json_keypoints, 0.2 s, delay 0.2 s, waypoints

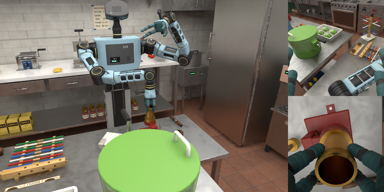R 449 93 174, 0 0 -100, -98 19 1, 29, tips 19 -22 130, 19 23 131, -19 24 130, -19 -24 130. L 407 134 621, 62 -72 -30, -78 -62 -10, 112, tips 19 66 131, 19 -66 131, -19 -66 131, -19 66 131. Base. Camera 1517 -309 733, -87 30 -38, 33 94 -1
{"right": {"points": [449.8, 92.9, 293.6, 473.2, 88.5, 173.5, 425.2, 97.7, 173.7], "thumb": [19.5, -22.0, 129.8], "index": [18.6, 23.1, 130.7], "middle": [-18.6, 24.1, 130.4], "ring": [-18.6, -24.1, 130.3]}, "left": {"points": [332.4, 220.8, 657.3, 355.5, 93.1, 613.9, 457.8, 174.8, 627.6], "thumb": [18.6, 66.1, 131.0], "index": [18.6, -66.2, 131.0], "middle": [-18.6, -66.2, 131.0], "ring": [-18.6, 66.2, 131.0]}, "base": [0.0, 0.0, 0.000]}

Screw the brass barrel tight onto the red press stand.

{"right": {"points": [449.0, 94.4, 293.8, 460.6, 82.4, 173.8, 436.2, 106.8, 173.9], "thumb": [18.5, -0.1, 120.7], "index": [18.6, -12.9, 111.7], "middle": [-18.6, -11.6, 112.4], "ring": [-18.6, 11.5, 112.5]}, "left": {"points": [332.9, 222.0, 657.0, 356.0, 94.3, 613.5, 458.3, 176.0, 627.4]}, "base": [-0.1, 0.1, 0.000]}
